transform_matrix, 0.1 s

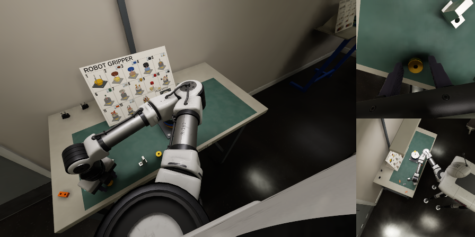R 492 166 873, 0 0 -100, 70 -72 0, 46. Base. Head -21 51. Camera 241 -27 1472, 59 -22 -78, -36 -93 0
matrix: 0.717 0.697 0.001 0.492 0.697 -0.717 0.001 0.166 0.001 0.000 -1.000 0.873; gripper: 0.046
base: 0.000 0.000 0.000
head: -0.365 0.889

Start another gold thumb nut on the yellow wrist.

matrix: 0.717 0.697 0.001 0.492 0.697 -0.717 0.000 0.166 0.001 0.000 -1.000 0.873; gripper: 0.006
